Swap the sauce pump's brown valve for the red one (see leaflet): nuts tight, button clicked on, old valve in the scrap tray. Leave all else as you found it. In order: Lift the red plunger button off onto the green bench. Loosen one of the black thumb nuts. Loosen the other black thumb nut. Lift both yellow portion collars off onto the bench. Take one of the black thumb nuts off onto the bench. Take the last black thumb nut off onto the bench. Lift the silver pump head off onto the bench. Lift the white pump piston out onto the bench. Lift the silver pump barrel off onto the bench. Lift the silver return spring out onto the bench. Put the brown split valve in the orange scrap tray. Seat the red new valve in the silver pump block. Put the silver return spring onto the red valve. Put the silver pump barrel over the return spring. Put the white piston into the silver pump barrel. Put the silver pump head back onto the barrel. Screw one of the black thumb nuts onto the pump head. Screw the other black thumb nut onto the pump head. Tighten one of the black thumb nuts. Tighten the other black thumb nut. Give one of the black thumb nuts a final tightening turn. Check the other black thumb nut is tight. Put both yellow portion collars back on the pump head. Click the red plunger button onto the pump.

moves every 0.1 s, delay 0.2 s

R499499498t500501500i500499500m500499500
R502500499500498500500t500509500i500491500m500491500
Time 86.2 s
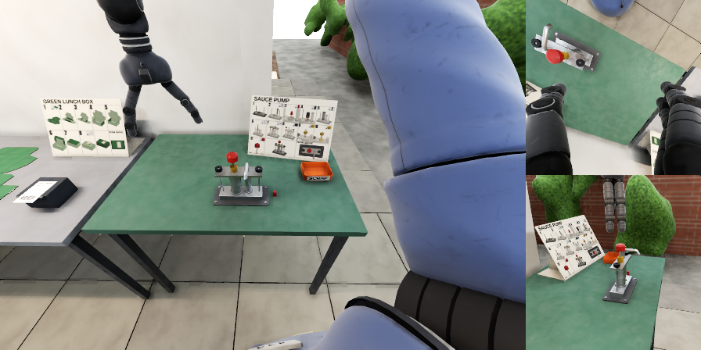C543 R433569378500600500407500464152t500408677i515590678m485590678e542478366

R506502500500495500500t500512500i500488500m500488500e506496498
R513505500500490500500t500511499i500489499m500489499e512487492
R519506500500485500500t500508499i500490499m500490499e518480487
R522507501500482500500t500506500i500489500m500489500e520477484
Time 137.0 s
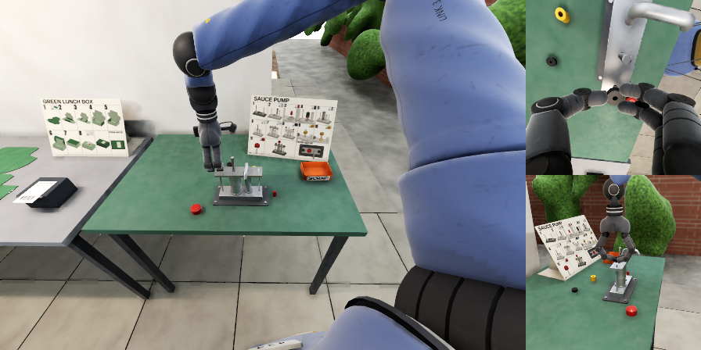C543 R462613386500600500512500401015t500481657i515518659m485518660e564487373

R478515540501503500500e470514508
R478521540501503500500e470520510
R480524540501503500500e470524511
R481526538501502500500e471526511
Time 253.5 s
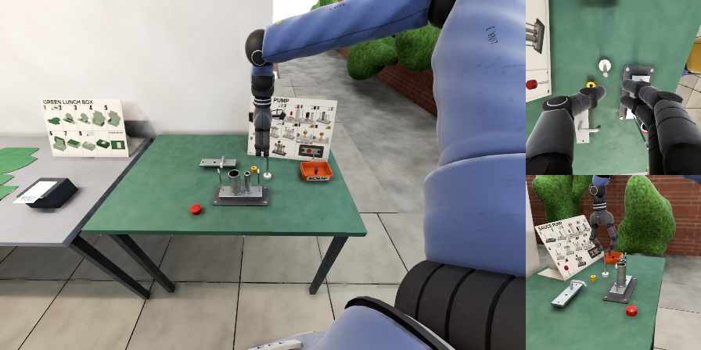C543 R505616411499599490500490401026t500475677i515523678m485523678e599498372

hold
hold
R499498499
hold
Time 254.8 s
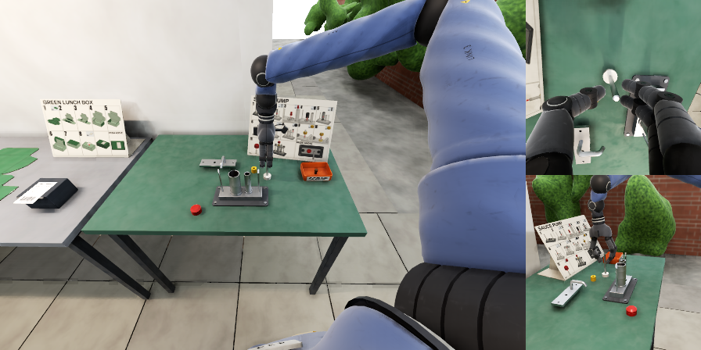C543 R508633413500599489500489401026t500475677i515523678m485523678e599507376

R499501499
hold
hold
hold
hold
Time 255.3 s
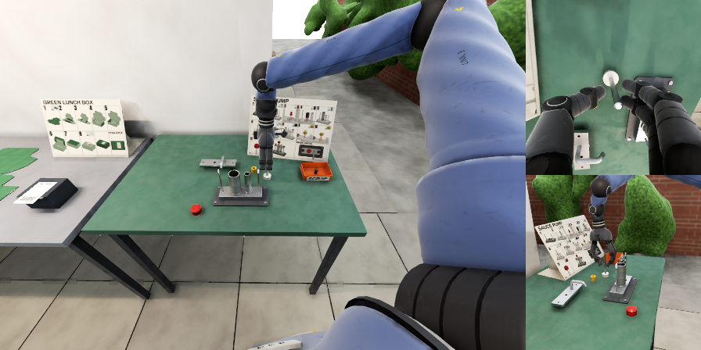C543 R508636413500599490500490401026t500475677i515523678m485523678e599509377

Rt500505500i500495500m500495500
hold
Rt500505500i500494500m500495500
Rt500505500i500494500m500495500
Rt500505500i500494500m500495500
Rt500505500i500494500m500495500
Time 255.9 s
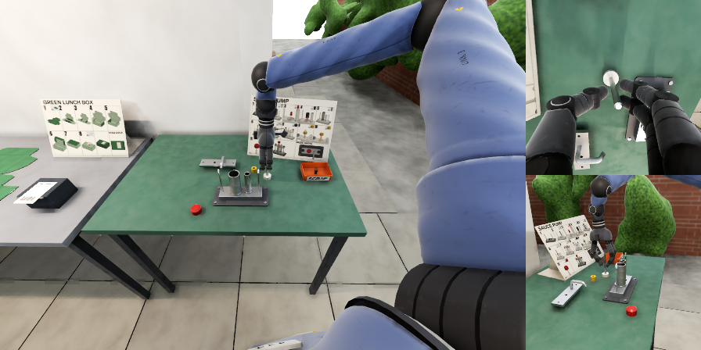C543 R508636413500599490500490401015t500481677i515518678m485518678e599509377

Rt500505500i500494500m500494500
Rt500505500i500494500m500494500
Rt500500499i500499500m500494500
Rt500502499i500497498m500499499
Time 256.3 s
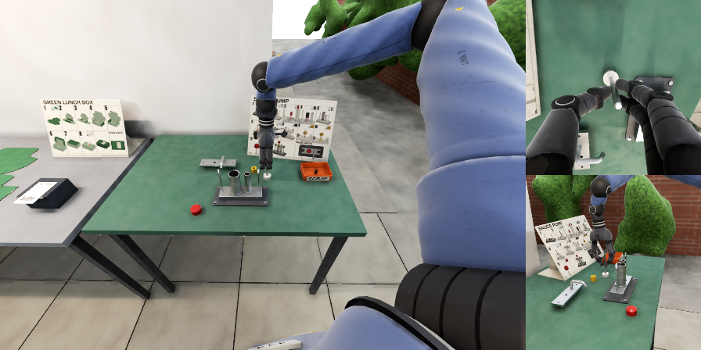C543 R508636413500599490500490401003t500486677i515512679m485512678e599509377

Rt500505497i500495497m500498498
Rt500509497i500493497m500497498
hold
Rt500505499i500494498m500499500
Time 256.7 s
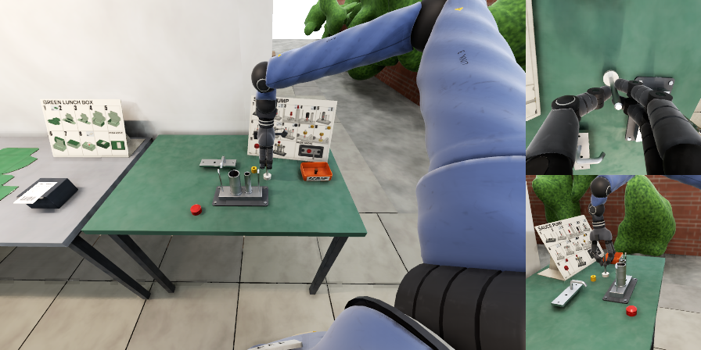C543 R508637413500599490500490401000t500487676i515511678m485508677e599509377

Rt500501499i500495498m500502500
hold
Rt500502499
R500494498
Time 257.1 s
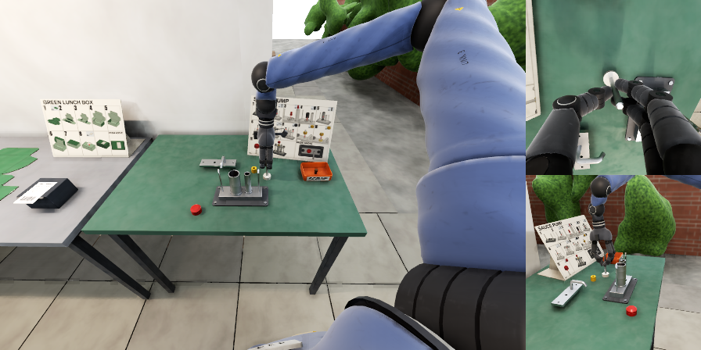C543 R508636413500599490500490401000t500487676i515511679m485507677e599509377

R500487498
R497476497
R493464493e498482493
R488457488t500504498e495478492
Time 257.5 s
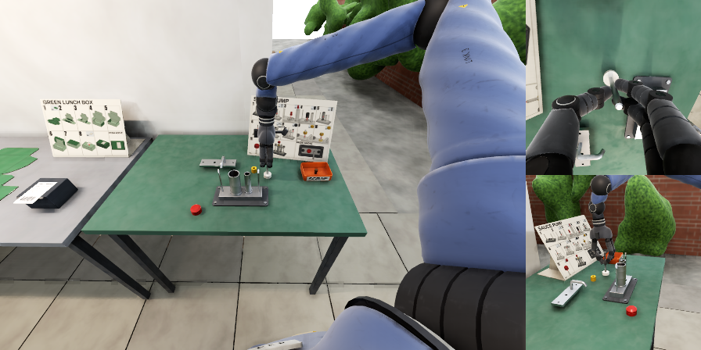C543 R508633413500599490500490401000t500487676i515511678m485508677e599508376

R482458483t500505498i500495498m500499500e492480493
R477463480i500494498m500498500e488483495
R474467476t500506498i500493498e486484496
R472471474i500492497m500498499e484486498
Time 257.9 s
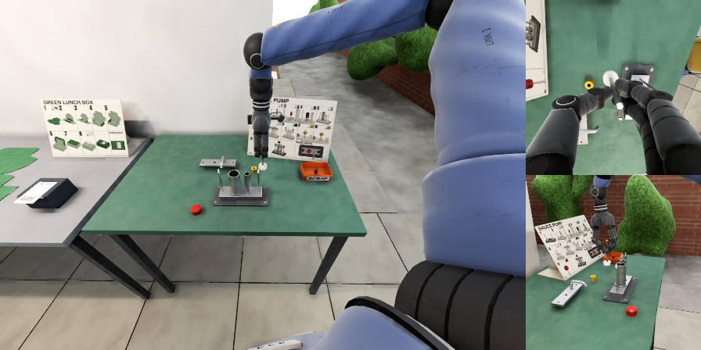C543 R501615407500600490500490400000t500488676i515511678m485508677e598499373

R470474472t500506498e482487499
R469479471e480489500
R467482469i500491497m500499500e479491500
R469489471e479495502
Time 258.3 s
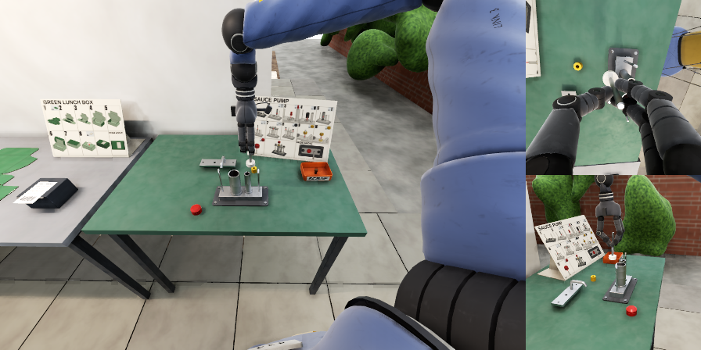C543 R489603396500600490500490400000t500488676i515511679m485506676e591491371

R474497476e482500504
R482502483
R492504492
hold
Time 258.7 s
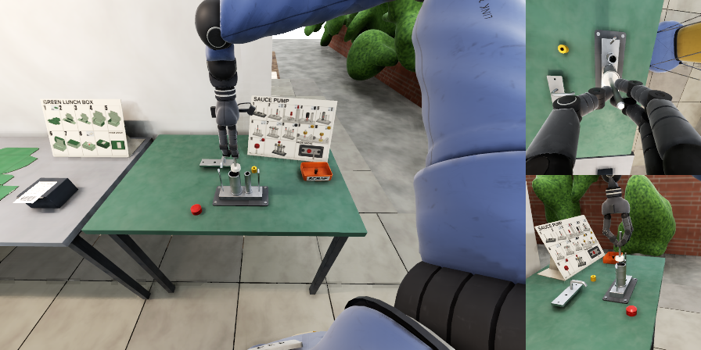C543 R477600385500600490500490400000t500488676i515511679m485505676e582487371

R500500498
hold
hold
hold
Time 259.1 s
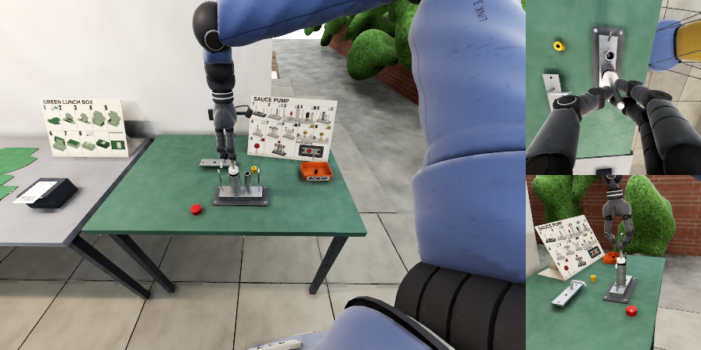C543 R476601383500599490500490401000t500488676i515511679m485505676e580488372

R499500499
R500502500
R500504500
R499504500
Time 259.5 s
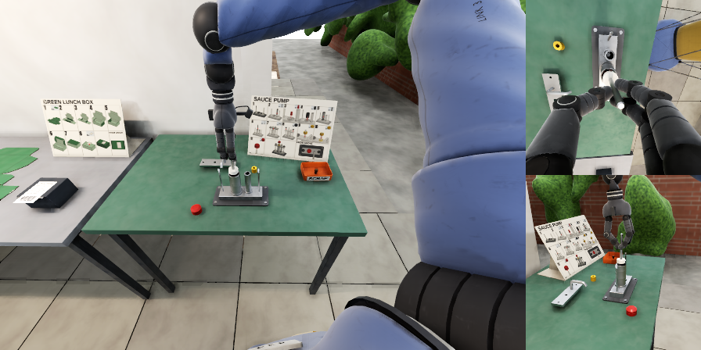C543 R476602384500599490500490401000t500488676i515511679m485505676e580489372

R499504500
R499504499
R500504498
R500503498
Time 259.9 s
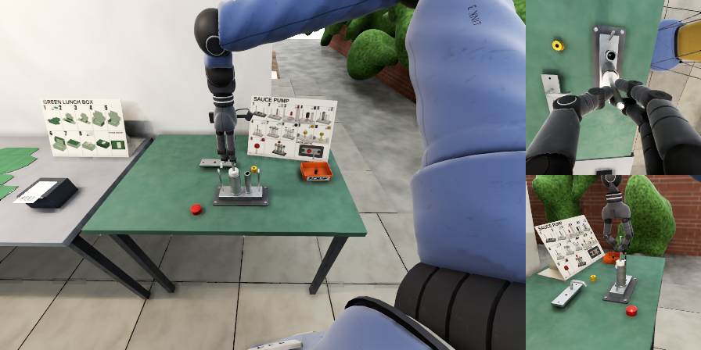C543 R476604384500599490500490401000t500488676i515511679m485505676e580490373

hold
hold
hold
R499505499
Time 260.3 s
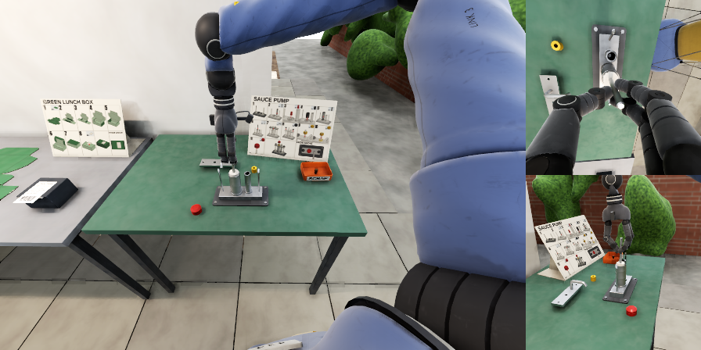C543 R476606384500599490500490401000t500488676i515511679m485505676e580491373

R499513499
R499519499e498511506
R500521499t500503499i500493497m500502501e498511506
R500515498
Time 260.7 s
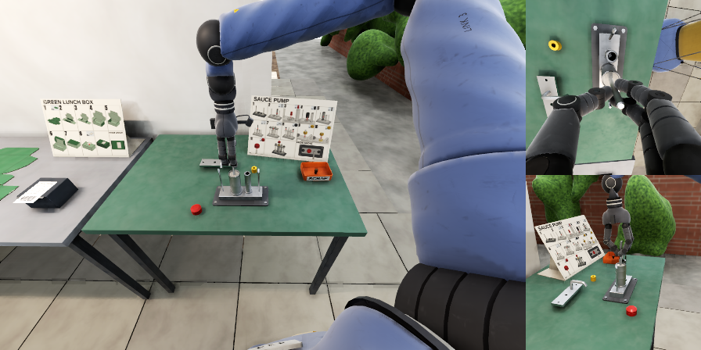C543 R476610384500599490500490401000t500488676i515511679m485505676e580493375

R499506498
R499501498
Rt500502499i500495497m500502500
hold
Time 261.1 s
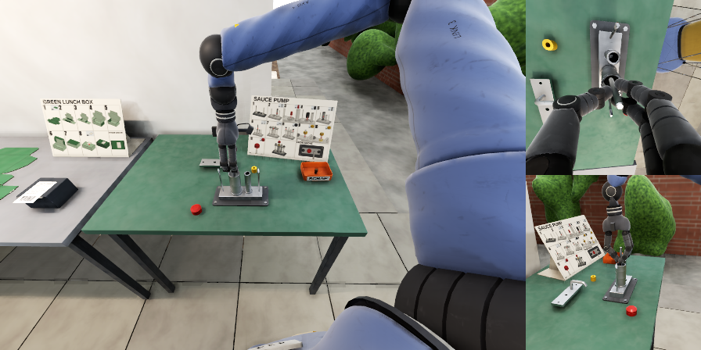C543 R476616384500599490500490401000t500488677i515511679m485507677e579496376

Ri500495498
Ri500496498
Rt500501500i500499500m500499500
Rt500499500i500501500m500501500
Rt500497500i500502500m500502500
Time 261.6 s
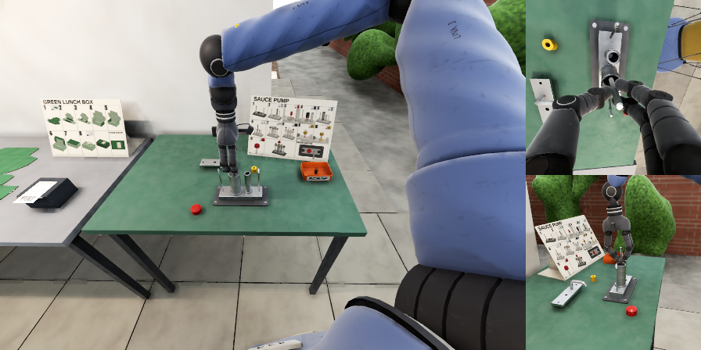C543 R476616384500599490500490401000t500488676i515511678m485508677e579496376

Rt500496500i500503500m500504500
Rt500496500i500504500m500505500
Rt500490500i500511500m500512501
Ri500509500m500511501
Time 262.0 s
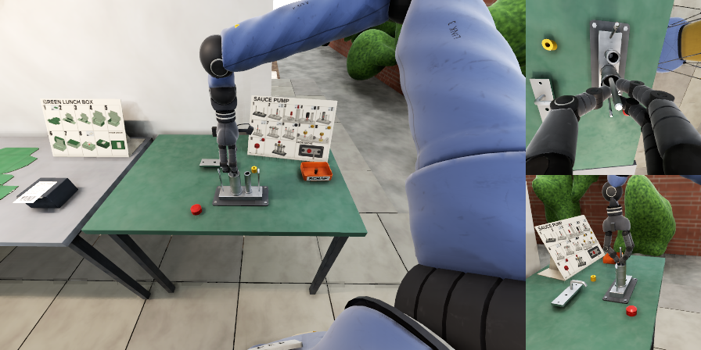C543 R476616384500599490500490401006t500484677i515514678m485511677e579496376

Rt500494500m500509501
hold
hold
hold
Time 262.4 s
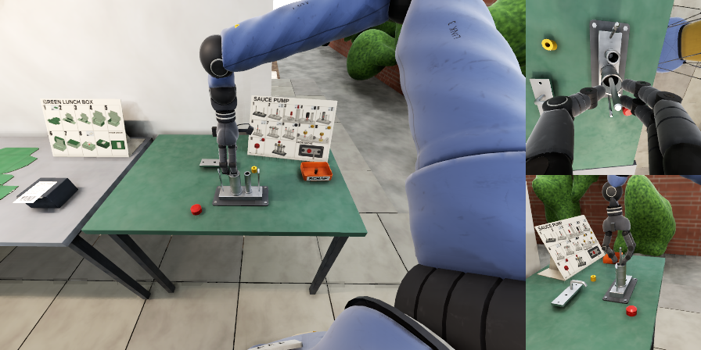C543 R476616384500599490500490401025t500475677i515523678m485522678e579496376

R499489499t500492500i500508500m500508500
R500477499t500484500i500517500m500517500
R500463498t500482500i500519500m500519500
R499454499e503477487
R496456504e498477487
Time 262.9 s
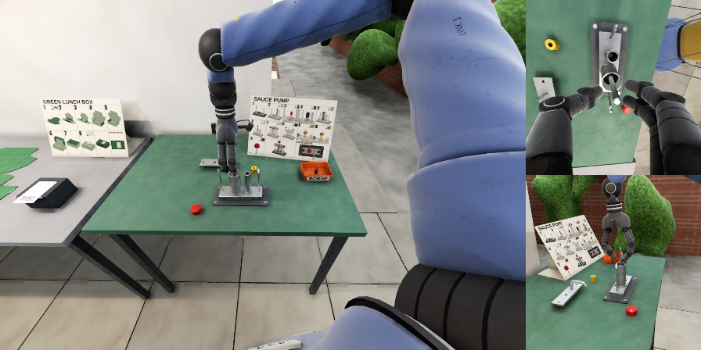C543 R476612384500599490500490401040t500468677i515530679m485530678e580494375

R492467510501500499500e489475487
R485485524t500499500e476478490
R479503536502500499500e469494501
R476515541503501500500e468509510
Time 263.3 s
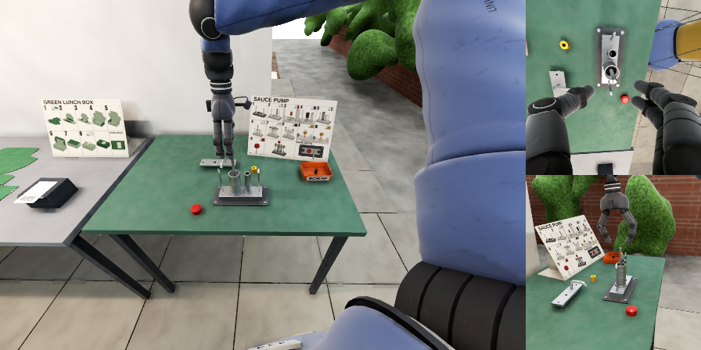C543 R474594387499600491500491400065t500456677i515543678m485543678e578483369

R476521541503501500500e468514512
R478523539504500500500e470523516
R478526537
R479529536504500501500
